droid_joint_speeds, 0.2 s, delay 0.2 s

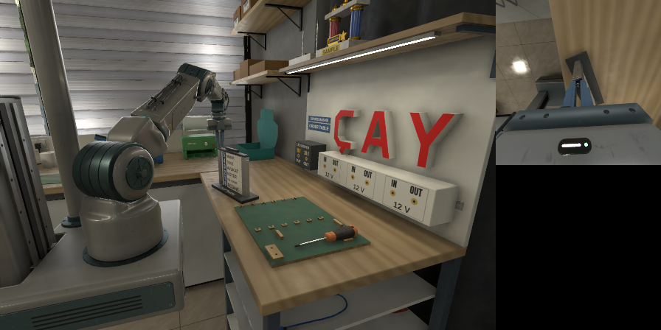R joints -55 55 22 48 -19 80 159, 361 607 1091, 0 -1 -100, 100 4 0, 7. Torso joints 608. Base. Camera 193 -513 1285, 25 93 -25, 96 -27 -2

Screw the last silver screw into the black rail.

[0.11, 0.02, 0.28, 0.05, -0.26, 0.01, -1.98, 0.80, 0.000, 0.000, 0.000, 0.00]
